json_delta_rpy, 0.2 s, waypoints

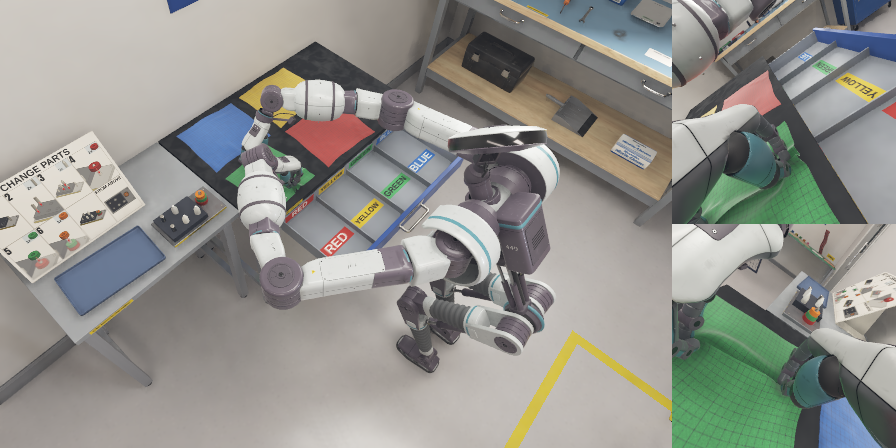R 897 235 841, 0 -1 -100, -1 100 -1, 0, tips 21 70 147, 30 81 153, 6 84 152. L 728 234 841, 1 1 -100, -1 100 1, 0, tips 23 -60 151, 29 -79 153, 6 -65 154. Base. Camera -5 928 2158, 31 -44 -84, -75 -66 7

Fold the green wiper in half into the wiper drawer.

{"right": {"position": {"x": -0.3, "y": 1.3, "z": 13.5}, "thumb": {"thumb_x": 3.2, "thumb_y": 11.2, "thumb_z": -5.9}, "index": {"index_x": -0.6, "index_y": -13.3, "index_z": -4.1}, "middle": {"middle_x": 0.0, "middle_y": -0.6, "middle_z": 0.0}}, "left": {"position": {"x": 0.0, "y": 0.0, "z": 13.5}, "thumb": {"thumb_x": 2.1, "thumb_y": -21.8, "thumb_z": -10.7}, "index": {"index_x": -0.3, "index_y": 12.2, "index_z": -4.1}, "middle": {"middle_x": 0.9, "middle_y": 8.6, "middle_z": -4.2}}, "base": {"forward": -0.1, "left": 0.0, "turn_left": 0.0}}
